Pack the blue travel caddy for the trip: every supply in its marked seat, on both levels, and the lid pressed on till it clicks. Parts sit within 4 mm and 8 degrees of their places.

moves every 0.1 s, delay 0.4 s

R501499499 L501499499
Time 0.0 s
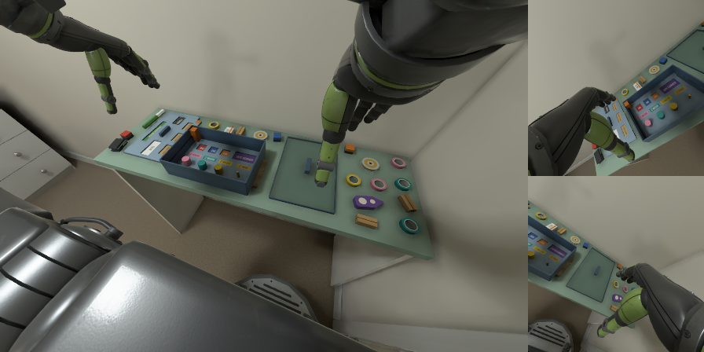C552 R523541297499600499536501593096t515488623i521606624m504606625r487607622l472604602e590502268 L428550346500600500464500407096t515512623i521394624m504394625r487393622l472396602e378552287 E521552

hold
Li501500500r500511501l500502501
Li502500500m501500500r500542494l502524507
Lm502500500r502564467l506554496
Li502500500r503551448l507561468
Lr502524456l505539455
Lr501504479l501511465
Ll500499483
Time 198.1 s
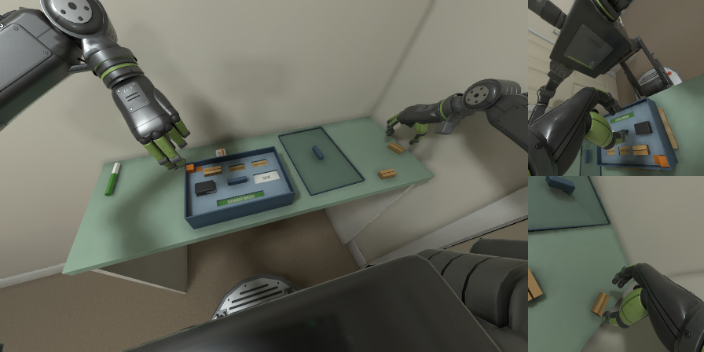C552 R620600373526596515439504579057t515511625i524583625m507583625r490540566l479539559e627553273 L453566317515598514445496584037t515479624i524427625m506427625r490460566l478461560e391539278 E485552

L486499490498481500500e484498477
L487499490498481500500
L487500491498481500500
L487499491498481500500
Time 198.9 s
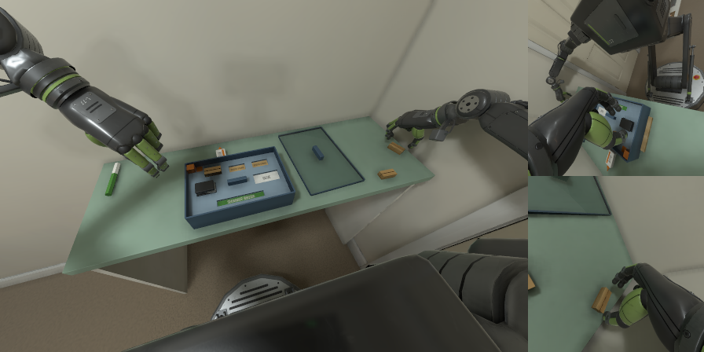C552 R622605374527595516440504580057t515511625i524583625m507583625r490540566l479539559e627553275 L441566309504599514409498541037t515479624i524427625m506427625r490460566l478461560e377539260 E485552

L487500491498481500500
L486500491498481500500e493498474
L486499491498481499500
L486498491498481499500
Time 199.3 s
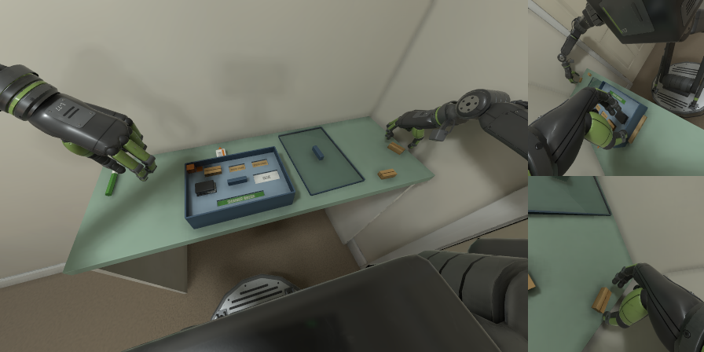C552 R622605374527595516440503580057t515511625i524583625m507583625r490540566l479539559e627553275 L435566306500599512401498514037t515479624i524427625m506427625r490460566l478461560e372540249 E485552

L486499491498481499500
L486500491499481499500
L486500491499481499500
L486499491498481499500
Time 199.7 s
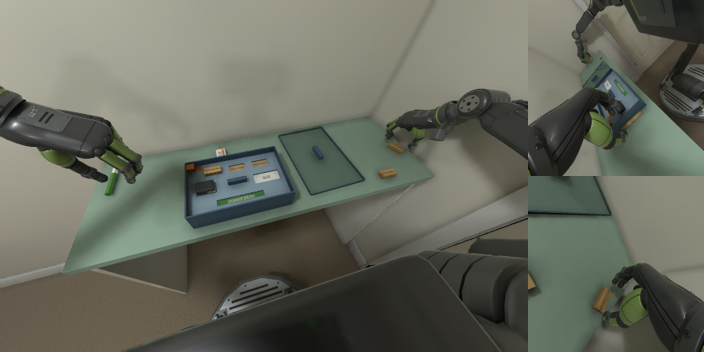C552 R622604374527595516440504580057t515511625i524583625m507583625r490540566l479539559e627553275 L431565303497600509401498489037t515479624i524427625m506427625r490460566l478461560e369540238 E485552

L486499491498481499500
L486500492499481499500
L486500492499481499500
L486499491499481498500
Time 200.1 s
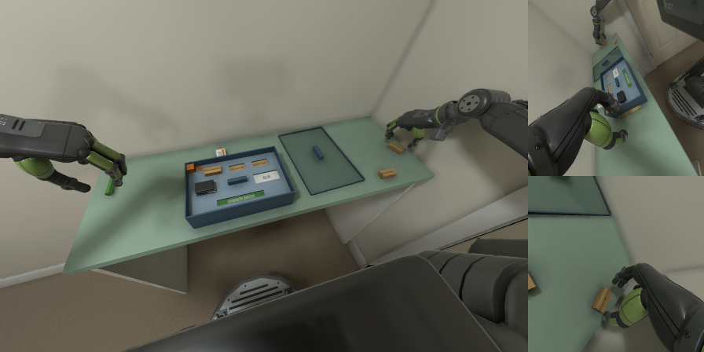C552 R622604374527595516440503580057t515511625i524583625m507583625r490540566l479539559e627553275 L424565298496600505409499458037t515479624i524427625m506427625r490460566l478461560e367542228 E485552

L486499491499481498500
L486500491499482498500
L486500492499482498500
L489500493499485499500
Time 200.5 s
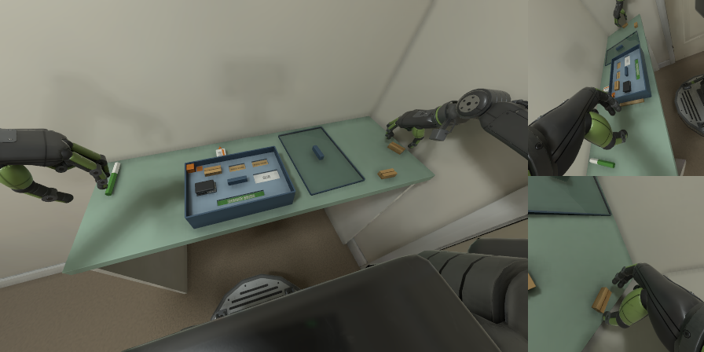C552 R622604374527595516440503580057t515511625i524583625m507583625r490540566l479539559e627553275 L419565295497600503422499437037t515479624i524427625m506427625r490460566l478461560e367544219 E485552

L492500495499489499500
L495500498
L497500500500498500500
L499500500
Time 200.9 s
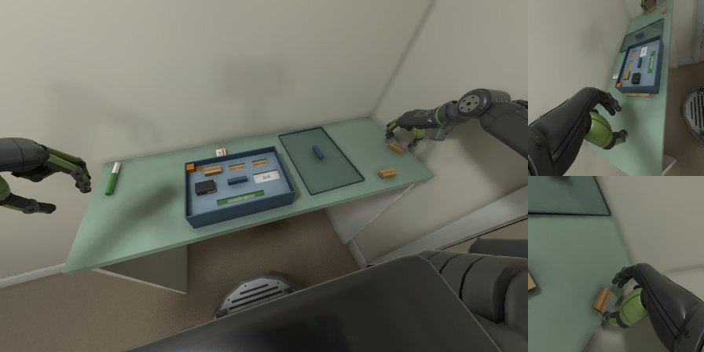C552 R622604374527595516440503580057t515511625i524583625m507583625r490540566l479539559e627553275 L413565291500600501445500416037t515479624i524427625m506427625r490460566l478461560e367547210 E485552

hold
hold
L499499500
R499499501
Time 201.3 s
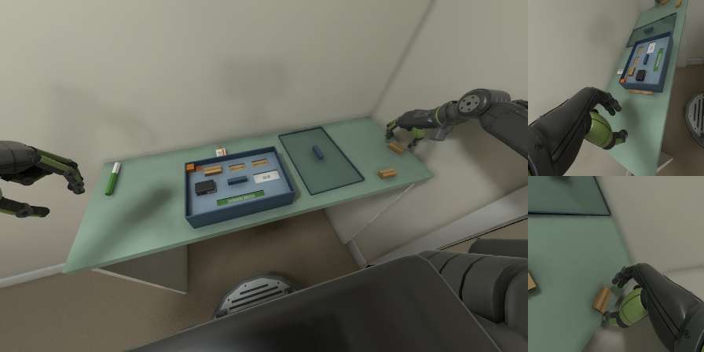C552 R622604374527595516440503580057t515511625i524583625m507583625r490540566l479539559e627553275 L411565290500600500452500413037t515479624i524427625m506427625r490460566l478461560e368548208 E485552

L499500501
L499500501
R500499500
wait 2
R500505499500501500500
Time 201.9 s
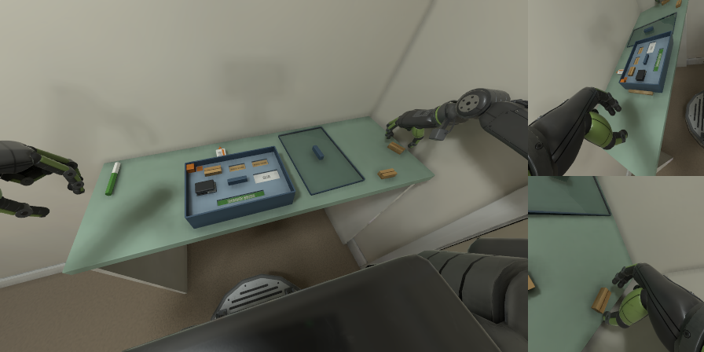C552 R622604375527595516440503580057t515511625i524583625m507583625r490540566l479539559e627553275 L411565290500600500452500412037t515479624i524427625m506427625r490460566l478461560e368548208 E485552

R501511498
R502514498500501500500
R501513499t500505500i500495500m500495500
R500509500
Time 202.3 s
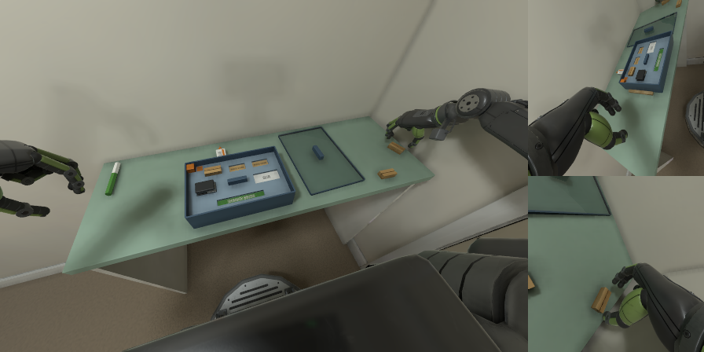C552 R622604375527595516440503580057t515511625i524583625m507583625r490540566l479539559e627553275 L411565291500600500452500412037t515479624i524427625m506427625r490460566l478461560e368548208 E485552

R499504500t500505500i500495500m500495500
Rt500504500i500495500m500495500
Rt500499500i500495500m500495500
Rt501503499i500499500m500498499
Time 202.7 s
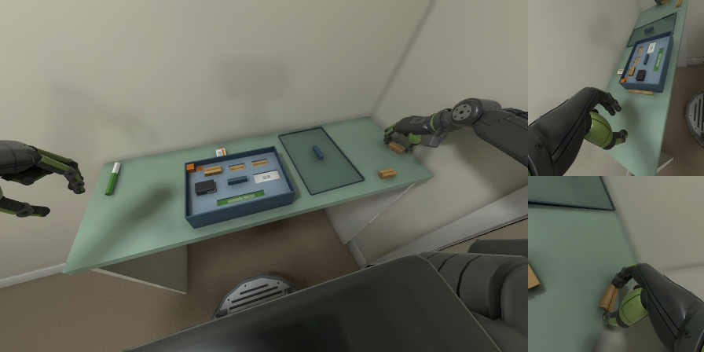C552 R623610374527595515441503581055t515511625i524582625m507582625r490540566l479539559e627553275 L411565291500600500452500412037t515479624i524427625m506427625r490460566l478461560e368548208 E485552

Rt501512498i499497499m499496498r500501498l500500499
R500498500t502521497i499495499m499494498r500500497l500500497
R500489500t501520497i499492499m500492498
R499477500t501519497i499490499m500490498r500500497
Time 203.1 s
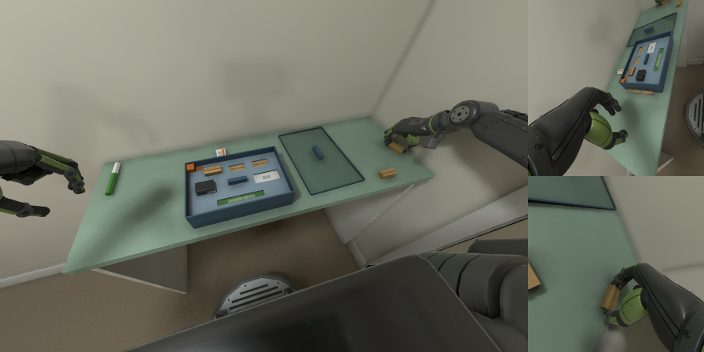C552 R623611374527595516441503581048t514513625i524576625m507576626r490540566l479539559e627553275 L411565291500600500452500412037t515479624i524427625m506427625r490460566l478461560e368548208 E485552

R495464499500499500500r500500497l501501498
R488457497500497500500l501501498
R473463494500493500500r500500497l501501498
R458475490500489500500l500500498
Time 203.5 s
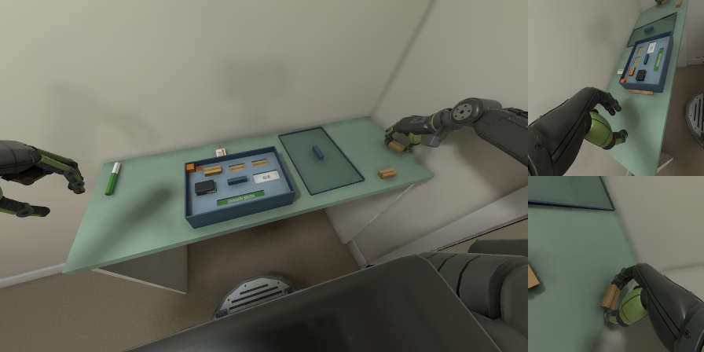C552 R623608374527595516441503581045t515517624i524577625m506577625r490540563l479539557e627553275 L411565291500600500452500412037t515479624i524427625m506427625r490460566l478461560e368548208 E485552

R450486488500486499500
R447492487499485500500r500501498l500500498
R446496487499485500500
R447499487500485500500
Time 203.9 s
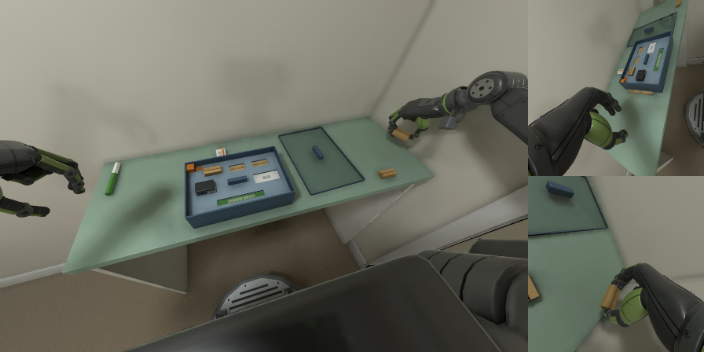C552 R615593372525595518436503576045t515517624i523576625m506576625r490540560l479540554e628553274 L411565291500600500452500412037t515479624i524427625m506427625r490460566l478461560e368548208 E485552

R447500487500485501500t500519497r499501498l500501499
R447500486499485501500
R447499487499486501500
R447499487500486500500r500502499
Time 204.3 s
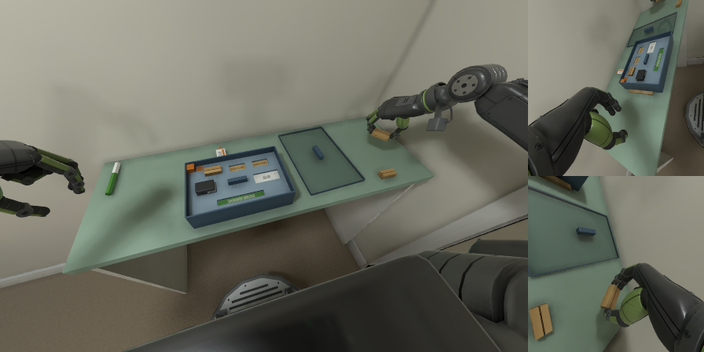C552 R595590368523595522422504563045t515516624i523576625m506576625r490541558l479540552e628552274 L411565291500600500452500412037t515479624i524427625m506427625r490460566l478461560e368548208 E485552

R447500487500485500500e492490519 Le500501500
R448500487500485501500e490487521
R449498488500485501500
R447500486499485500500
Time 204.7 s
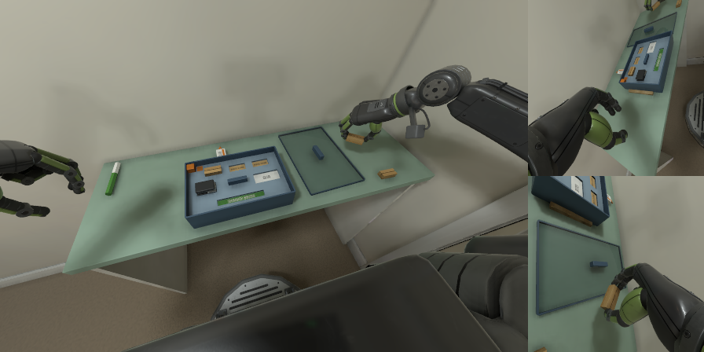C552 R570590361516595527409504542045t514516624i523576625m506576625r490542556l478541551e626551279 L411565291500600500452500412037t515479624i524427625m506427625r490460566l478461560e368548208 E485552

R447500487500485500500
R448500487500486501500
R448499487500485501500e476486530
R448499487500485501500e472485531
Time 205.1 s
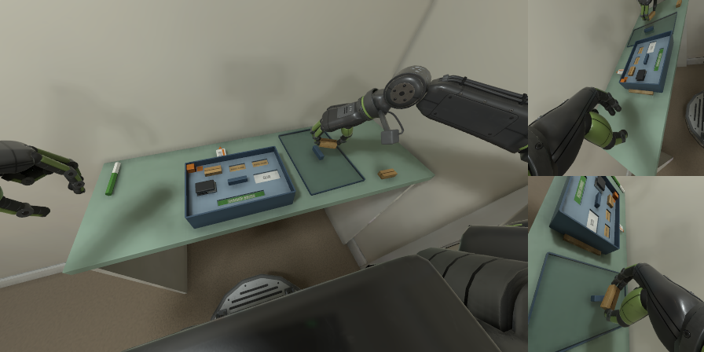C552 R547590356510595530402504521045t514516624i523576625m506576625r490543556l478541551e622546288 L411566291500600500452500412037t515479624i524427625m506427625r490460566l478461560e368548208 E485552

R447499487500485501500e469487531
R448501487500486501500e467490530
R453503488500487500500
R459507489500488500500
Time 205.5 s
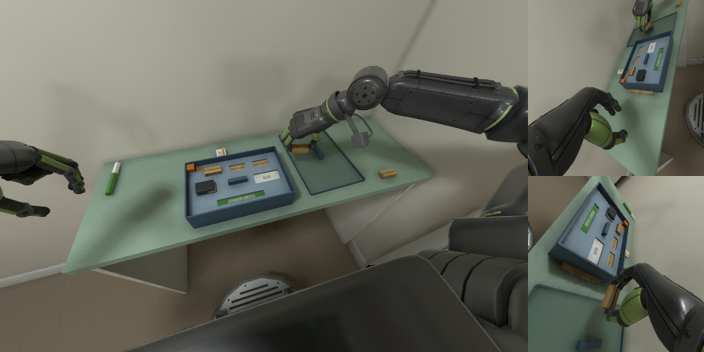C552 R527590351504595531400504502045t514516624i523576625m506576625r490543556l478541551e613540301 L411566291500600500452500412037t515479624i524427625m506427625r490460566l478461560e368548208 E485552

R476513493500492501500
R491517497
R501513500
R502506500
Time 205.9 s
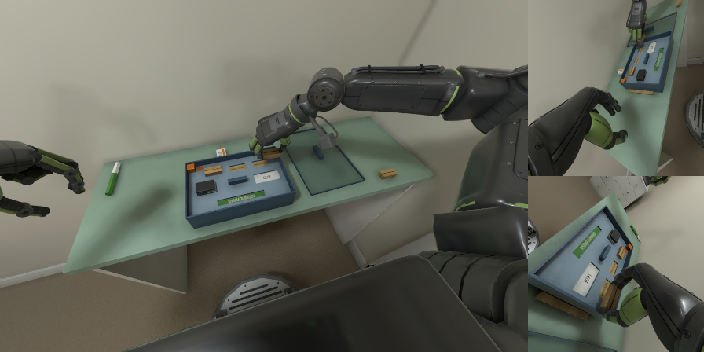C552 R505591346498595531402504481045t514516624i523576625m506576625r490543556l478541551e599535314 L411566291500600500452500412037t515479624i524427625m506427625r490460566l478461560e368548208 E485552

R501502500
hold
hold
hold
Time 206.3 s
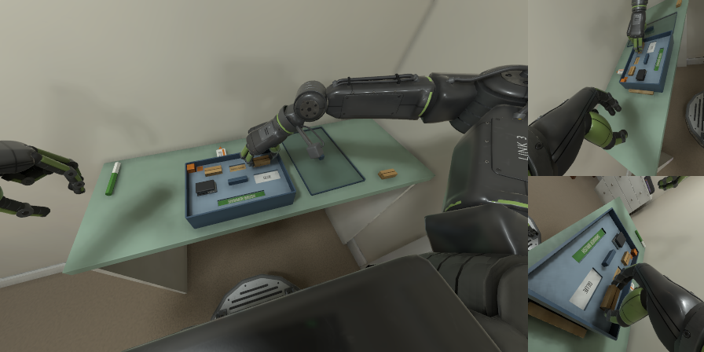C552 R498597344495595531403503474045t514516624i523576625m506576625r490543556l478541551e594538318 L411566291500600500452500413037t515479624i524427625m506427625r490460566l478461560e368548208 E485552

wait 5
R502499499
R503499499
Rt502519497
hold
hold
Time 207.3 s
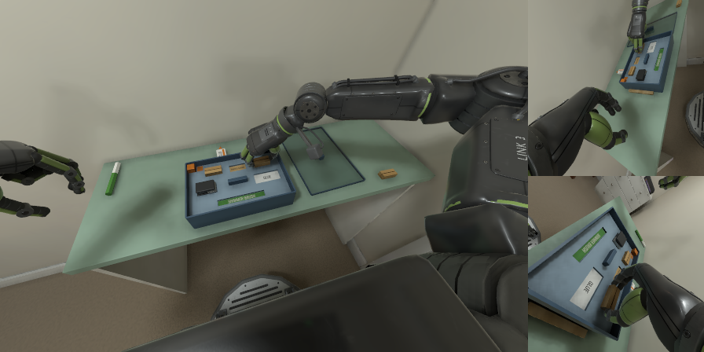C552 R498598344495595531403503474045t514516624i523576625m506576625r490543556l478541551e594538318 L411566291500600500452500412037t515479624i524427625m506427625r490460566l478461560e368548208 E485552

R499502504
R498503507500501500500
R499503505
R500503501
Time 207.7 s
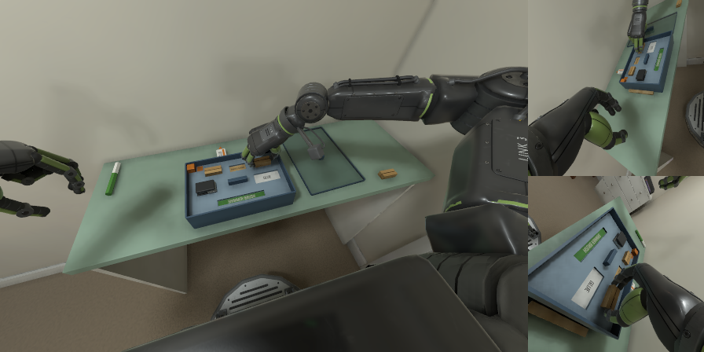C552 R498598344495595531403503474045t514516624i523576625m506576625r490543556l478541551e594538318 L411566291500600500452500412037t515479624i524427625m506427625r490460566l478461560e368548208 E485552

R499502500
R497501500
R499501500
hold
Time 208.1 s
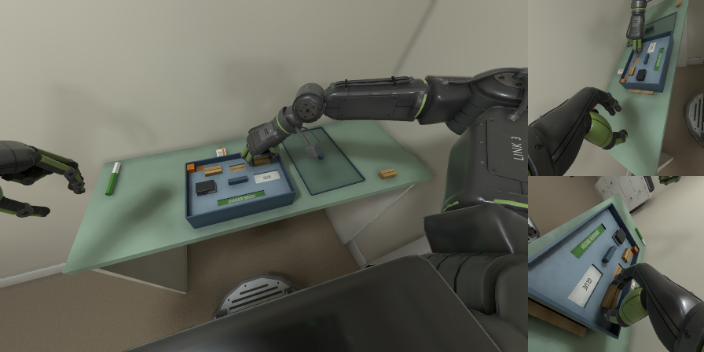C552 R498599346495595531403503475045t514516624i523576625m506576625r490543556l478541551e593539318 L411566291500600500452500412037t515479624i524427625m506427625r490460566l478461560e368548208 E485552

R503501499
R502502499
hold
hold
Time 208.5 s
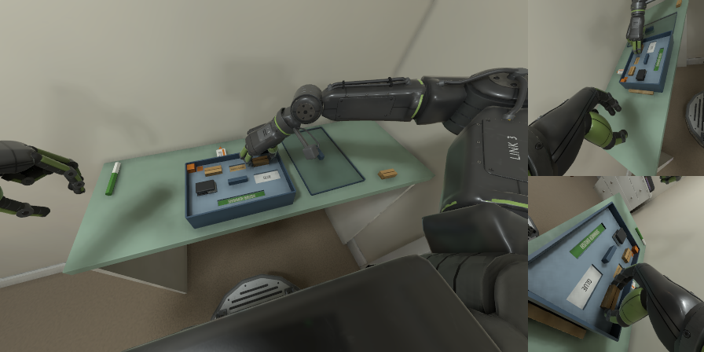C552 R497600346495595531403503475045t514516624i523576625m506576625r490543556l478541551e592539319 L411566291500600500452500412037t515479624i524427625m506427625r490460566l478461560e368548208 E485552

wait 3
R502501500
R502500500t501515498i500493499m500493499
R501500500t500505500i500497500m500498500
Rt500499500i500501500m500501500
Rt500497500i500503500m500503500
Rt500495500i500505500m500505500
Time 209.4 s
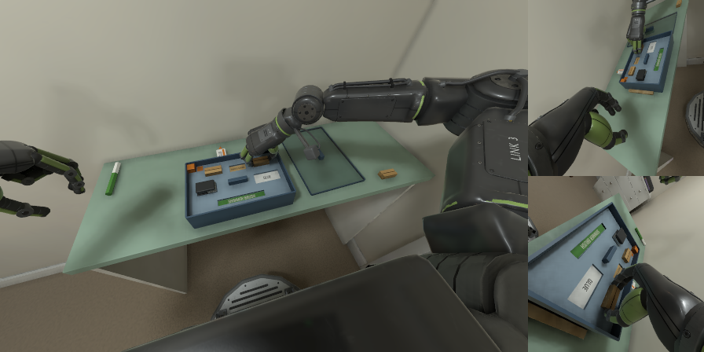C552 R497600346495595531403503475045t514516624i523576625m506576625r490543556l478541551e593539319 L411566291500600500452500412037t515479624i524427625m506427625r490460566l478461560e368548208 E485552

Rt501496500i500506500m500505500r500498504l500500503
Rt501498500i501506500m500503500r500499503l500499503
Ri501506500r500498507l501498506
R500498500i501506500r500499504
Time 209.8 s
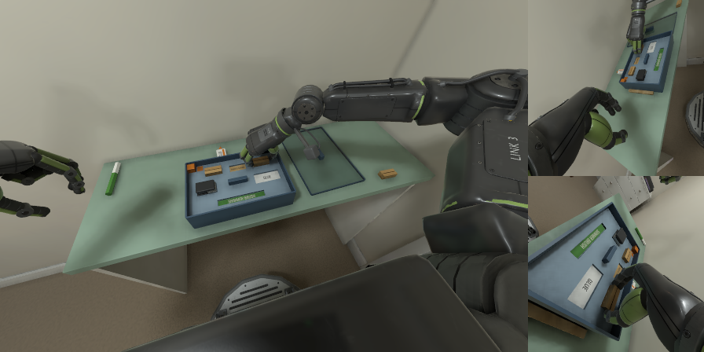C552 R497600346495595531403503475048t514514625i523577625m506578626r490543556l478541551e593539319 L411566291500600500452500412037t515479624i524427625m506427625r490460566l478461560e368548208 E485552

R500490499i501506500r500500504l500500503
R502480499500500500500t500501500i501503500r500500502l500500502
R513473499499500500500i500498500r500500502l500500502
R526472500t500500499
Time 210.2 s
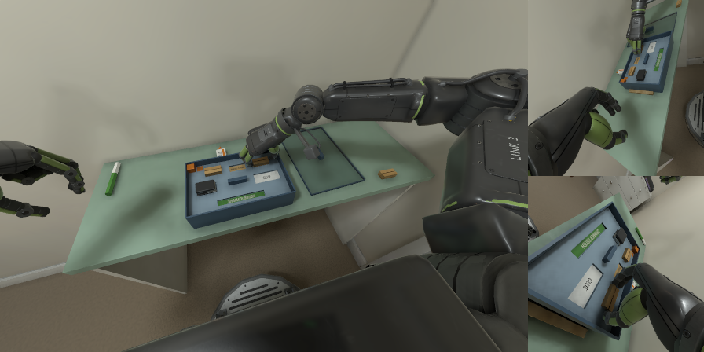C552 R497600346495595531403503475055t515511625i523580625m506582626r490541561l479540556e593539319 L411566291500600500452500412037t515479624i524427625m506427625r490460566l478461560e368548208 E485552

R541480499498501500500t500499500r500500502e530500477
R550490499497501499500t500499500r500499501e535505472
R554496499496500499500r500499501e534509470
R554498499496500499500
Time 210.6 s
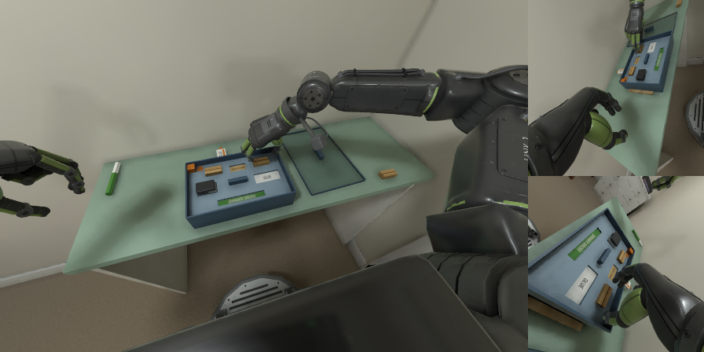C552 R501591346495595530403503475057t515512625i524584625m506582626r490541564l478539559e595538317 L411566291500600500452500412037t515479624i524427625m506427625r490460566l478461560e369548208 E485552

R554499499496500499500
R554500498497501499500
R554500498497501499500
R554500499496501499500
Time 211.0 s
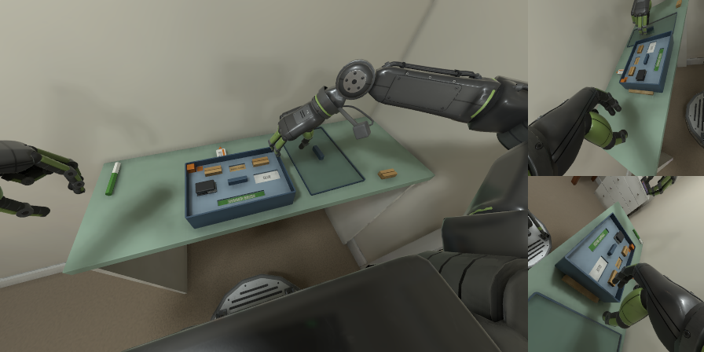C552 R519587346496596527403502476057t515511624i524583625m506582626r490540566l478539559e608539306 L411566291500600500452500412037t515479624i524427625m506427625r490460566l478461560e368548208 E485552

R553499500496500499500
R553499499496500499500
R553499499497501499500
R554500500497501499500
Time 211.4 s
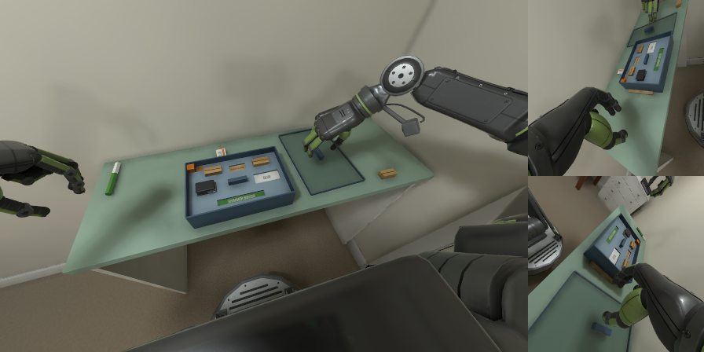C552 R541587345496597523403502476057t515511624i524583625m506582626r490540566l479539559e620545293 L411566291500600500452500412037t515479624i524427625m506427625r490460566l478461560e368548208 E485552

R553501499496500499500
R553503499496500499500
R551508500497501499500
R550513500497501499500
